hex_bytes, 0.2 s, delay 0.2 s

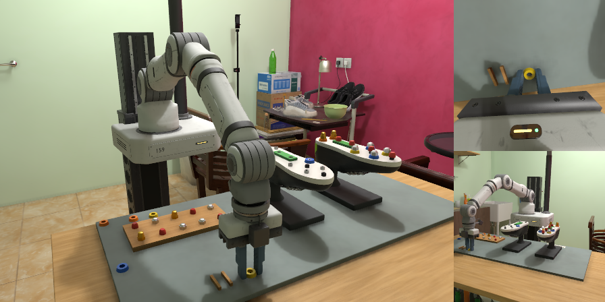R 38 421 573, 0 100 1, 92 0 39, 23. Base. Camera 445, -1 30 95, 100 2 0

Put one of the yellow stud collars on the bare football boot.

85886D7118028057E4FFF800800800
